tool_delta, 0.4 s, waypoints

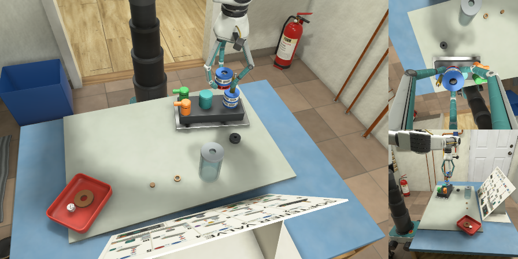R 104 502 609, 0 100 -1, -91 0 41, 41, tips 0 -27 198, 23 13 199, -24 14 199. Base. Camera 1484, 3 76 65, 100 -5 0

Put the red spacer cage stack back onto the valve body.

R441512475500499483485t500508498i487493496m514492496 B500500500
